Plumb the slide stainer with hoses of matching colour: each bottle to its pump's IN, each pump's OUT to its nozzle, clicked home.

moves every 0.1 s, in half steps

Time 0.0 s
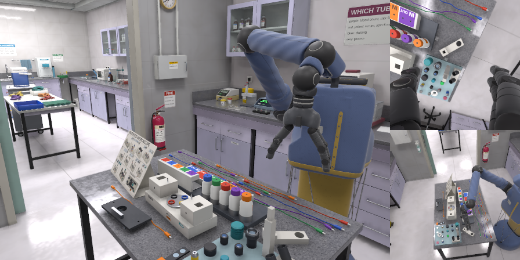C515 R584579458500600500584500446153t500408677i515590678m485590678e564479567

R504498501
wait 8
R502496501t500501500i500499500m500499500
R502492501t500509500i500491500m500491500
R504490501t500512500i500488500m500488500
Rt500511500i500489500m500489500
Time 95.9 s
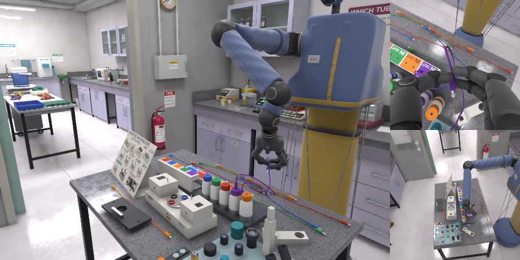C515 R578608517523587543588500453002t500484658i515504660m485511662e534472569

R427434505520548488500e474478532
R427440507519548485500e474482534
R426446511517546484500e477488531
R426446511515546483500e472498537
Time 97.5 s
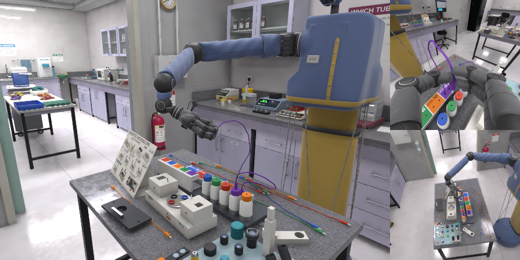C515 R521577529587542475471502404001t500484658i515504660m485511662e500495645

R466504523492538485500
R470506523491536486500
R475508523492534489500
R477510522492532489500
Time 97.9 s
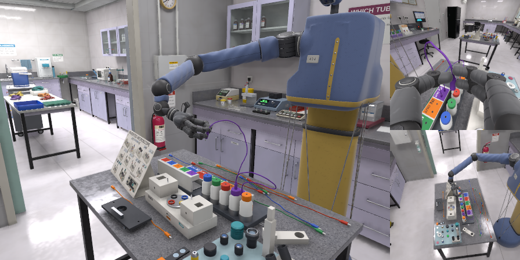C515 R513579534581532451448502415001t500484658i515504659m485511662e502513671

R480512521492530489500
R480514521491530491500
R481516519491530491500
R484518521490528493500
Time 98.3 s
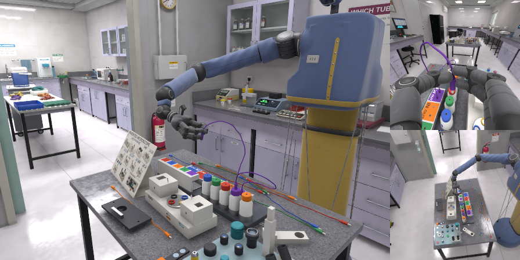C515 R507582538571523433431503428001t500484658i515504659m485511662e508525690

R486518522492528494500
R487520520492528494500
R487522520490528493500
R488524523489528494500
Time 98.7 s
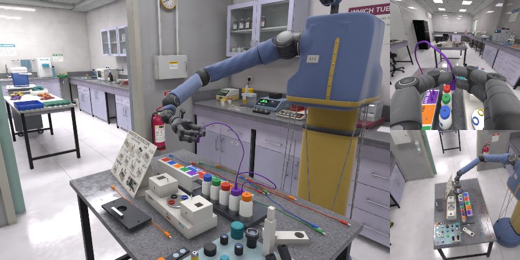C515 R503586542558516420419503442001t500484658i515504659m485511662e515533706

R487526525491530495500
R490528524491530495500
R492530525489530494500
R491532527488532496500
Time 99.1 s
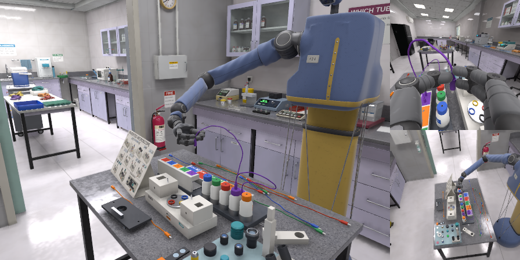C515 R499592548540509409408503460001t500484658i515504659m485511662e523540719

R492538529492534498500e543530552
R491546534494538499500e542526549
R493552535496542500500
R494558537498546499500
